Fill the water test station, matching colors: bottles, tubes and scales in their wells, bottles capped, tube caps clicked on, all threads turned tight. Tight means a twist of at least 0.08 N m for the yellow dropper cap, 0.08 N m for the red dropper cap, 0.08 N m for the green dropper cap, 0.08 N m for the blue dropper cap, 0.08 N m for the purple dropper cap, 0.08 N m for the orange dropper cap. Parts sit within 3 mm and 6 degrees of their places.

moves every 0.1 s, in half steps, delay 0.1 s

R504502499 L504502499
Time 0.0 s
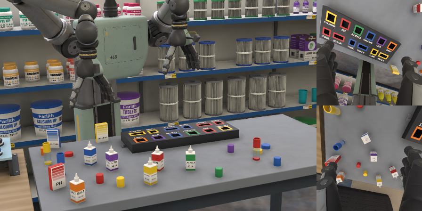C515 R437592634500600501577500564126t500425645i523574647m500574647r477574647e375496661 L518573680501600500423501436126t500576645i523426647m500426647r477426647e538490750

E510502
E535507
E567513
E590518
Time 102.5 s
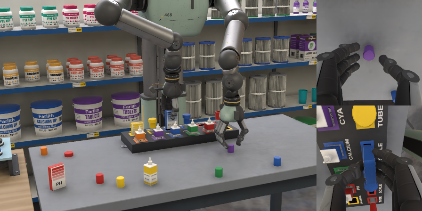C515 R508627704496600507468492594011t500485643i523514646m500514646r477514646e452520675 L564642655500600500598500521037t500528645i523474647m500474647r477474647e579536716

R501512498 L503524492i500505500m500505500r500505500
R503516499501500503500 Li500505500m500505500r500505500
R504520499 Lt500495500i500504500m500505500r500504500
R503524497t500537476 Lt500491497i500505499m500505499r500506499
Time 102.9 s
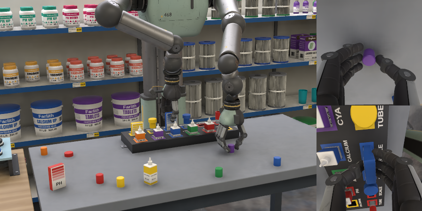C515 R508630704495600507467492594011t500485643i523514646m500514646r477514646e453522675 L564645656500600499598500521023t500521645i523481647m500480647r477481647e576539717

R501524496 Lt500478491i500511496m500512496r500512496
R503524499 L501508490t500470484i500516494m500517493r500516494
R503520499 Lt500478489i500511496m500517494r500511496
R503514499 Lt500486493m500519494
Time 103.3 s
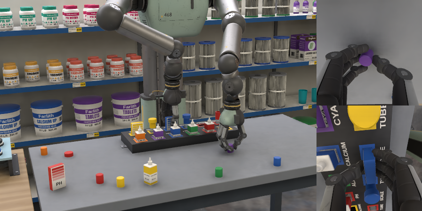C515 R508635704495600507467492594011t500485643i523514646m500514646r477514646e454525676 L564645655500600499598500521017t500510641i523493643m500476648r477494643e576539717

R503508499 Lt500495499i500498501m500519494r500498501
Lt500501502i500495503m500517496r500495503
Lt500503502i500493503m500515496r500493503
Lt500503502i500494503m500513497r500494503
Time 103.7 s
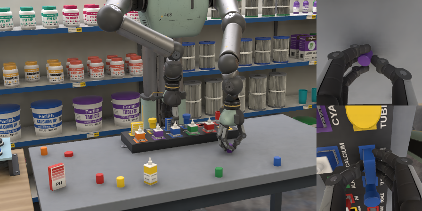C515 R508636704495600507467492594011t500485643i523514646m500514646r477514646e454526676 L564645655500600499598500521018t500512643i523493643m500476648r477493643e576539717

Lt500502501i500495502m500510497r500495502
Li500496501r500496501
R503504499 Lt500500499i500497501m500506498r500497501
L503512491t500499499
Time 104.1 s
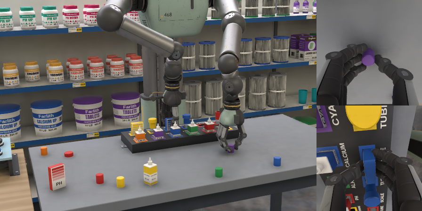C515 R508636704495600507467492594011t500485643i523514646m500514646r477514646e454526676 L564645655500600499598500521020t500518645i523487646m500481647r477487646e576539717

R503506499 Li500498501r500498501
hold
Rt500536477i500474486m500475488r500475488 L501510492t500497499i500500499m500506499r500500499
Lt500496499i500501499r500501499
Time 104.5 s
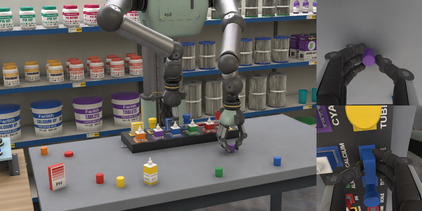C515 R508636704495600507467492594011t500485643i523514646m500514646r477514646e454526676 L564645655500600499598500521020t500519645i523485646m500481647r477486647e576539717

Rt500520491i500486494m500487495r500487495 L503504491
Rt500501500i500500501m500500501r500499500 L503494491t500494498i500501500m500507498r500501500
R503508499t500499500i500501500m500501500r500501500 L503474491
L503454492
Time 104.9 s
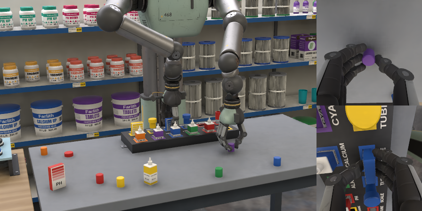C515 R508636704495600507467492594013t500484644i523515647m500515647r477515646e454526676 L564643655500600499598500521020t500518645i523486646m500481647r477487646e577538717

Rt500500499i500501499m500501499r500501499 L502434494t500495499m500507498
Rr500501500 L501416496502500501500t500496499m500506498e569428490
Rt500496500i500505500m500505500r500505500 L501414496t500497499
Rt500493500i500508500m500507500r500507500 L501428496i500499500r500499500
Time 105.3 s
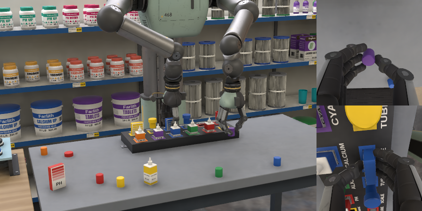C515 R508636704495600507467492594016t500482644i523516647m500516646r477516646e454526676 L564626655500600499598500521019t500518645i523487646m500481647r477487646e589527715

R503498499t500492501i500506500m500506500r500505500 L501446496t500498499m500505498
R503486497t500495501i500503500m500503500 L502464494t500498500e525462500
R501470496498500499500t500499501 L501484496e519468500
R501452498e489460494 L501498496t500495499m500507498e518482502
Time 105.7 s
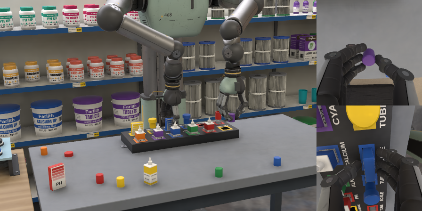C515 R508634704495600507467492594029t500476644i523522647m500522646r477522646e454525676 L564614655500600499598500521020t500519645i523486646m500481647r477487646e593518715

R503442499497500497500 Lt500494498i500501500r500501500
R503436499491500495500 Lt500495498m500506498
R500448500491500495500 Lt500496498r500500501
R501464498495500496500 Lt500498499i500499500m500505498r500499500
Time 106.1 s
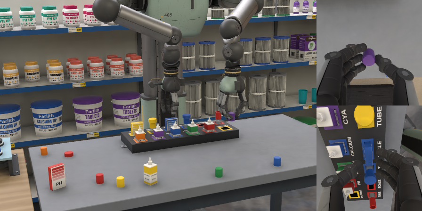C515 R508620705499600502467498594028t500476645i523522647m500522646r477522646e451517675 L564614655500600500598500521019t500518645i523486646m500481647r477487646e594516714

R503482497 Lm500505499
R503496497498500499500 Lr500499500
R503502499 Lt500496499i500501500m500506498r500501500
Lt500493498i500502500m500508498
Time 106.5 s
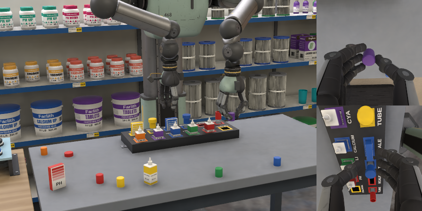C515 R508616704500600500467501594028t500476645i523522647m500522646r477522646e449514675 L564614655500600500598500521020t500519645i523486646m500481647r477486646e593516714

hold
Lt500494498 B502498500
Lt500496499i500499500m500506498 B508491500
Lt500498499r500499500 B516481500
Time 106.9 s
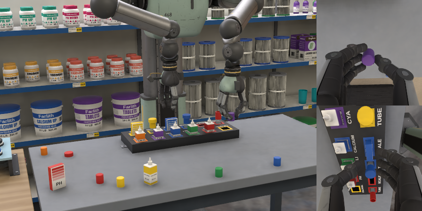C515 R508616704500600499467501594028t500476645i523522647m500522646r477522646e449514674 L564613655500600499598500521019t500518645i523487646m500481647r477487646e593516714

Lm500506498 B524471500
Lt500499500i500498501m500505499 B531464499
B536458499
Lt500497499i500499500m500506498 B539454499
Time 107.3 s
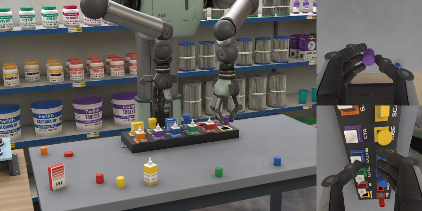C515 R498616689500600499467500595028t500476645i523522647m500522646r477522646e441514662 L554614640500600499598500521020t500519645i523486646m500481647r477486646e585517701

Lm500505498 B540453499
Lt500497499 B540454499
Lm500504499r500499500 B537457499
Lt500496499m500505498r500499500 B532462499
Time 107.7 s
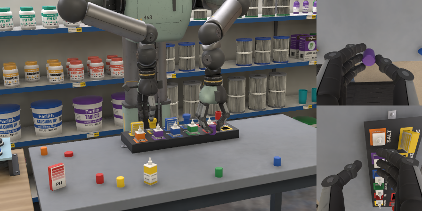C515 R482616662500600500468500595028t500476645i523522647m500522646r477522646e424514633 L538614613500600500598500520020t500519645i523485646m500481647r477486646e568516672

Li500501500m500506498r500501500 B526468499
Lt500495499 B519477500
Lt500495498 B512486500
hold
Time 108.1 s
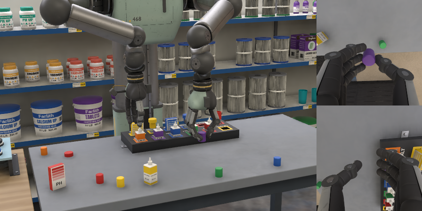C515 R475616650501600500468500595028t500476645i523522647m500522646r477522646e417514622 L530614601500600500598500520020t500518645i523486646m500481647r477487646e562516661

Lt500497499m500505499
L503500503t500498499i500499500r500499500
hold
R499506491502500501500
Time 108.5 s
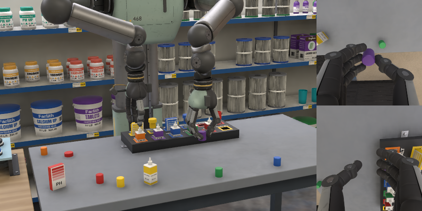C515 R475616651500600499467501595028t500476645i523522647m500522646r477522646e417514621 L531613602500600499598500520020t500518645i523486646m500481647r477487646e562516660

Lm500506498
Lt500495499i500501500m500507498r500501500
Lt500494499i500502500
Lt500493498r500502499
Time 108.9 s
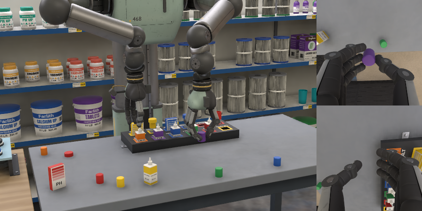C515 R475616650500600500468500595028t500476645i523522647m500522646r477522646e416514621 L531614601500600500598500520020t500518645i523486646m500481647r477486646e561516660

Lt500495499r500501500
R499502497 L501504498t500497499i500499500m500506498r500499500
R489504496 L497504508t500498499
R476504496 L490504522500496500500t500499499m500505498
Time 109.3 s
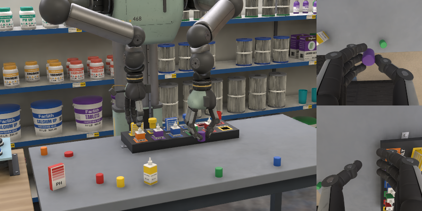C515 R474616650500600500468500595028t500476645i523522647m500522646r477522646e416514621 L530614602500600500598500520020t500518645i523487646m500481647r477487646e562516660

R455504495 L480504540500492500500e540488511
R434504495 L471504560500486500500e544482513
R414504492 L463504580502474501500t500496499m500505499e546486515
R399502492 L456504595502466501500t500493498i500502500m500506499r500502500
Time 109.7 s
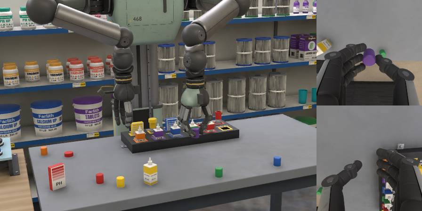C515 R459617649500600500468500595028t500476645i523522647m500522646r477522646e398513626 L524614616500600499595500532020t500519645i523486646m500482647r477486646e570514662

R391504491 L452506600501464503500t500491497m500507498e530500510
R387506492499500502500 L451506604501464503500t500492498e519490506
R391504493 L452504604502464501500t500495499m500507498e506490502
R398502491 L452506606502462501500t500498499i500499500m500506498r500499500e489490494
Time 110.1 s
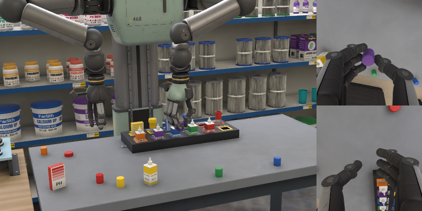C515 R434617648500600500468500595028t500476645i523522647m500522646r477522646e370512644 L513614639500600499582500557019t500517645i523488646m500481647r477488646e574514664

R416504493e414500600 L450506606502462501500e480494491
R436504495e436502584 L452506604502464501500t500499499i500498500r500498500e468492489
R460502493 L454504599502464501500t500499500m500505499e458498486
R474504496 L457510595502466501500t500498500e448508485
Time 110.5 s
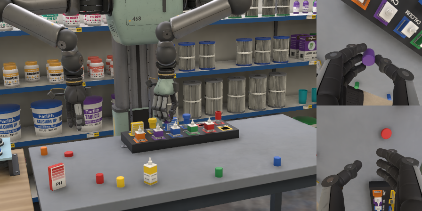C515 R420617647500600500468500595028t500476645i523522647m500522646r477522646e359512657 L503614659500600499566500575020t500519645i523486646m500481647r477487646e571513662

R491502495 L465512579502476501500t500496499m500506498e446496484
L474516559502484501500i500501500r500501500e448494487
L484518535
R503504499 L494518517
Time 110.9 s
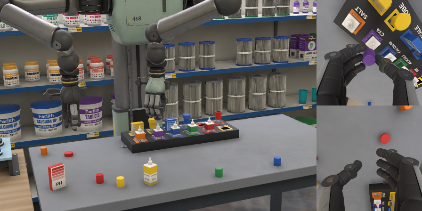C515 R417617647500600500468500595028t500476645i523522647m500522646r477522646e356512661 L495617675500600500553500585020t500519645i523486646m500482647r477486646e561514660

L498512506t500497499i500499500m500505498r500499500
Lm500504499
Lt500498499
hold
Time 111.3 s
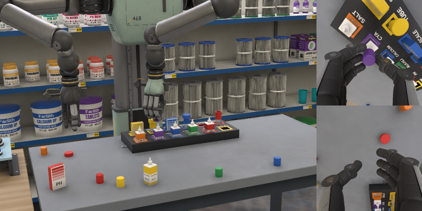C515 R417617647500600500468500595028t500476645i523522647m500522646r477522646e356512661 L494618677500600500553500585020t500519645i523486646m500481647r477486646e559515659

Lt500496499m500506498
L503504497500498500500t500495499i500501500r500501500
L503502497t500493498i500502500m500507498r500502500
Lt500494498
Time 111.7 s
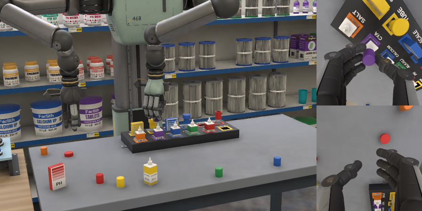C515 R417617647500600500468500595028t500476645i523522647m500522646r477522646e356512661 L494618677500600500552500585019t500518645i523486646m500481647r477486646e559516659

Lt500496499i500501500m500506499r500501500
Lt500497499
Lt500498499i500499500m500505498r500499500
Li500498500m500505498
